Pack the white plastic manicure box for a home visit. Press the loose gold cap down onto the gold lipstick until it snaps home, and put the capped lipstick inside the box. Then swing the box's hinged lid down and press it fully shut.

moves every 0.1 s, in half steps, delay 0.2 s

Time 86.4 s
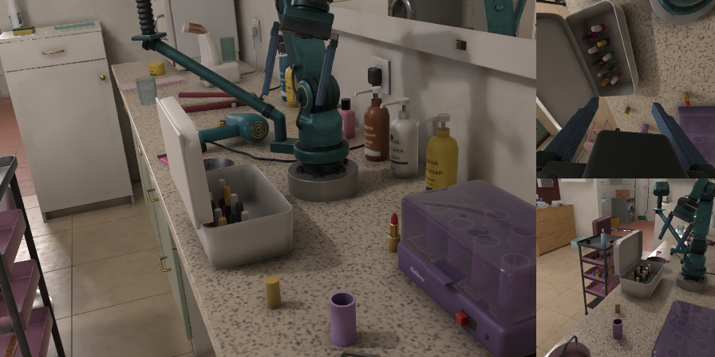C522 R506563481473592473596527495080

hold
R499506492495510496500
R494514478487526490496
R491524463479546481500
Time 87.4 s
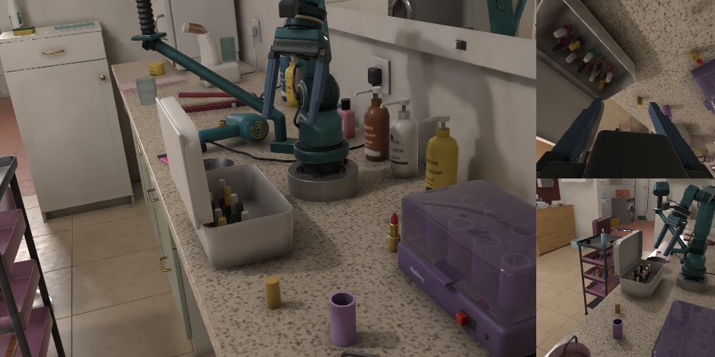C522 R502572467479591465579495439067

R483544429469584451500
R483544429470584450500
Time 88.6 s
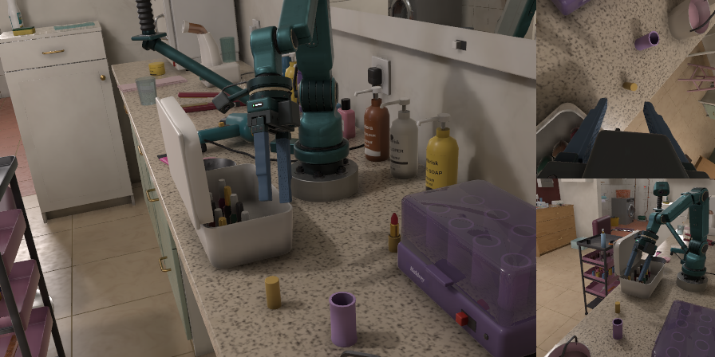C522 R495593435501587451439462431051

R485544433501576436500
R488540440502568441500
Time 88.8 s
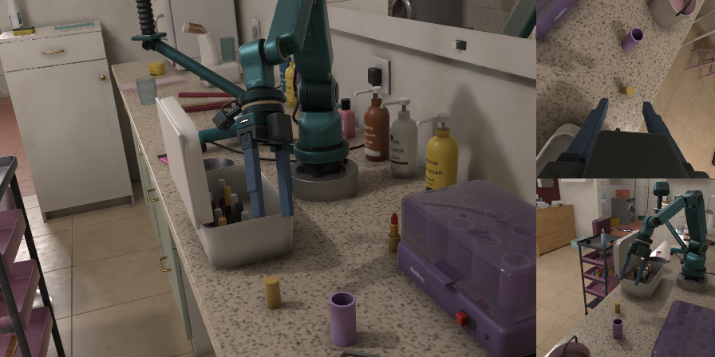C522 R494595431505587450425470441051

R490532450505556451500
R493522467504538465500
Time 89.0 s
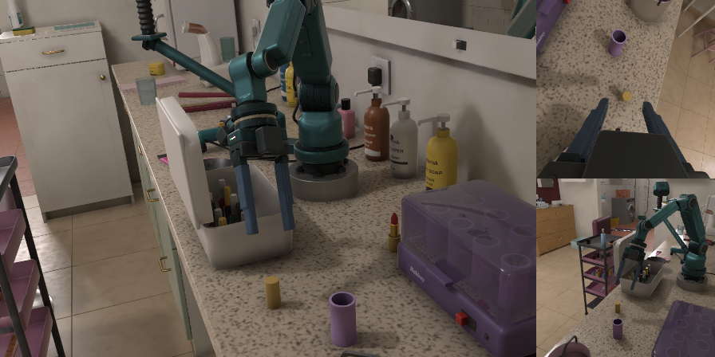C522 R493599426509586449411485458051

R495512481503522480500
hold
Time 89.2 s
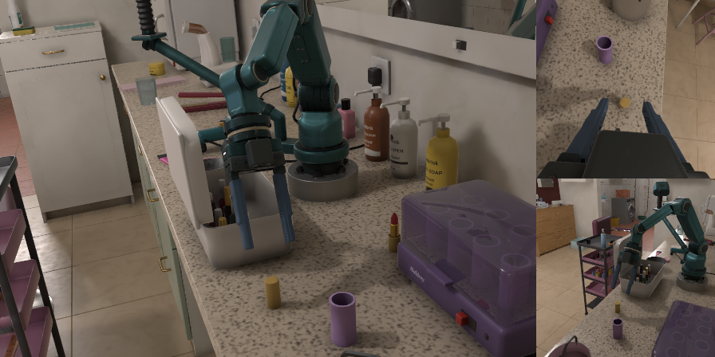C522 R493601422513585449404498471051

R500502497500504497500
hold
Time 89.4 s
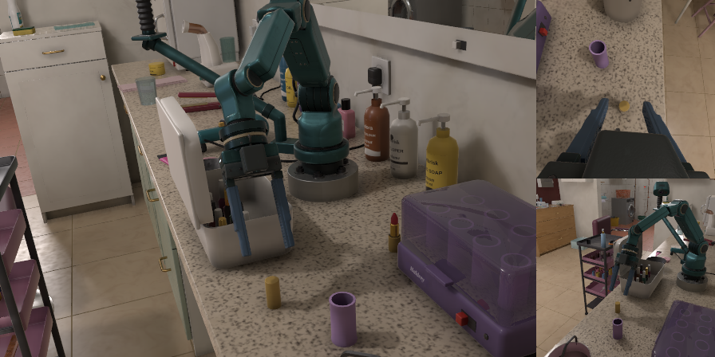C522 R492602422514585449404500473051

hold
hold
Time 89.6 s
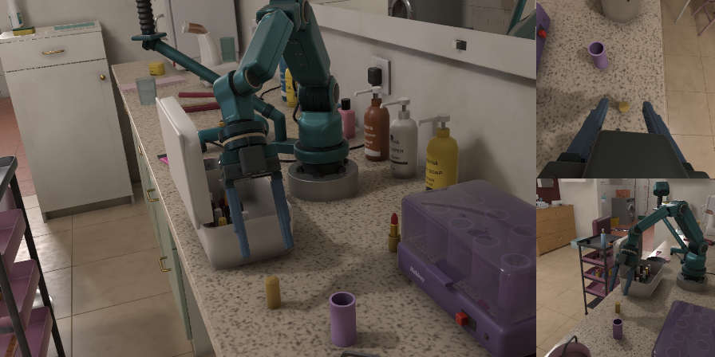C522 R492602422514585449403500474051

R501520496500500500497
R502544494500500500491
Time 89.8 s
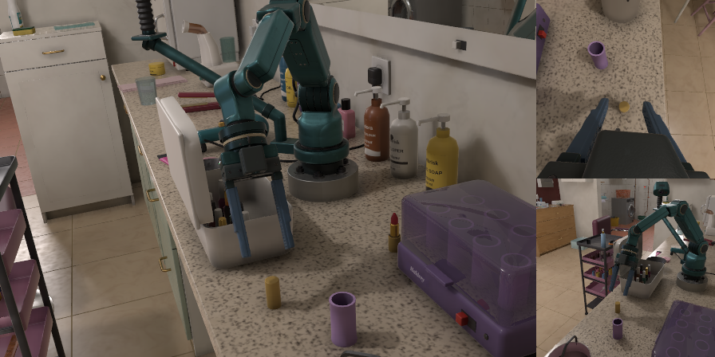C522 R492602422514585449403500474051

R502570491
R502584491500500500496
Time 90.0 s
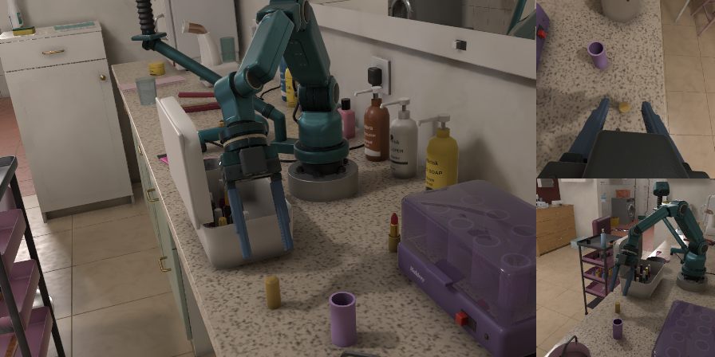C522 R493605421514585449403500474042

R502580494
R500568497
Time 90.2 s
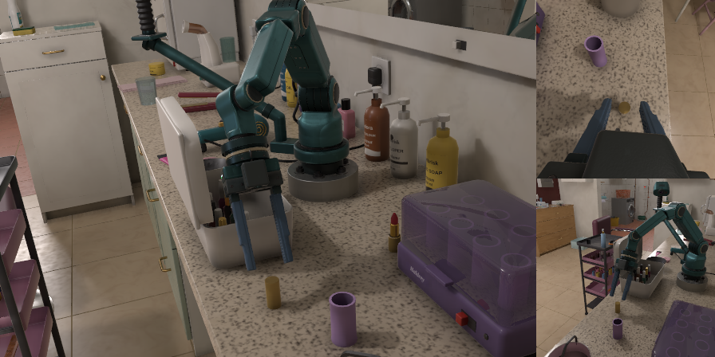C522 R493610420514585449403500474038

R500544500
hold
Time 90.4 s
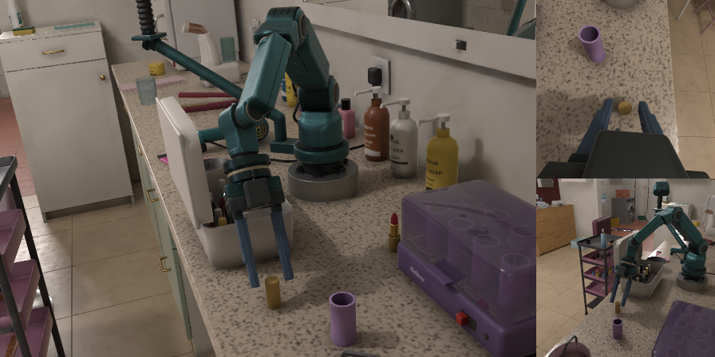C522 R493616420514585449403500474038

hold
R500504500500500500462
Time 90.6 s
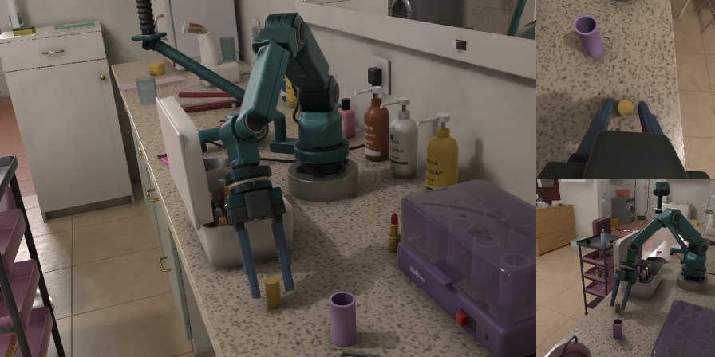C522 R493619420514585449403500474038

hold
R500500500
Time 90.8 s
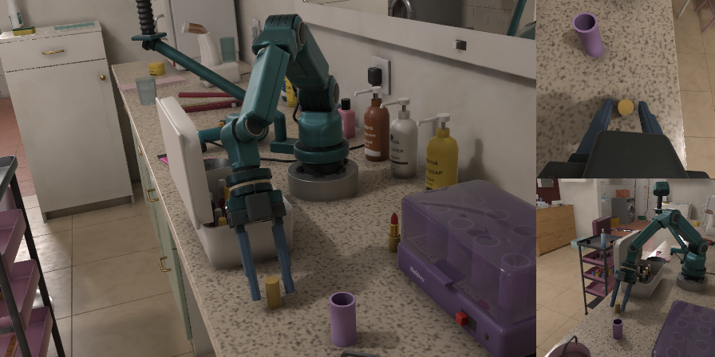C522 R493619420514585449403500474027

hold
hold
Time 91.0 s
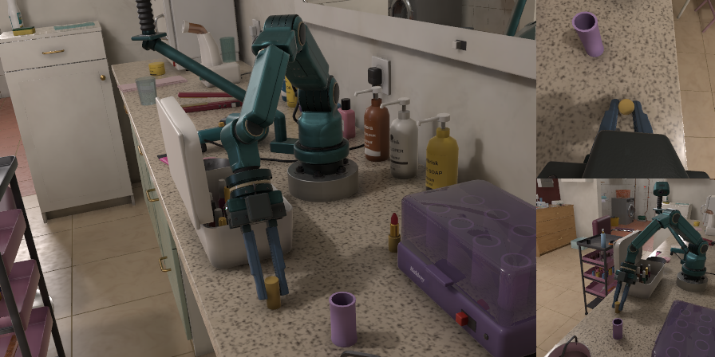C522 R493619420514585449403500474020

hold
R506474505
R516446509500498500500
R534416521500488500500
R557402534500474500500
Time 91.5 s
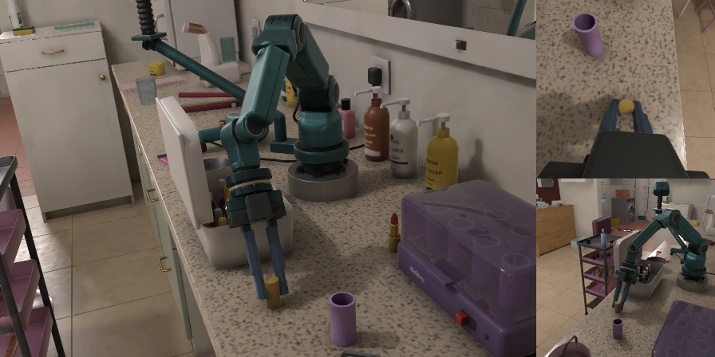C522 R493616421514585449403500474020

R584414552500452500500
R606438566500430500500
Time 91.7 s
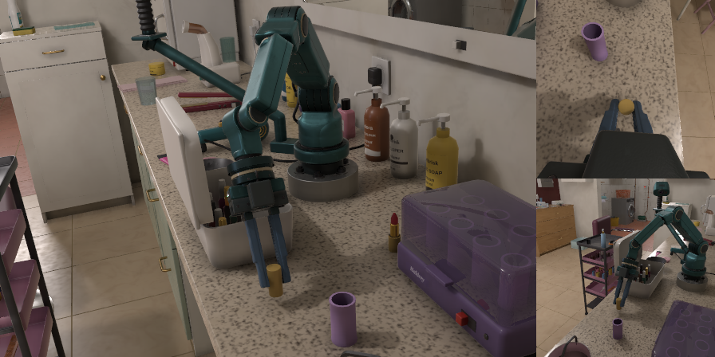C522 R496611422515585449404500472020

R623464576501414498500
R629480581501406498500
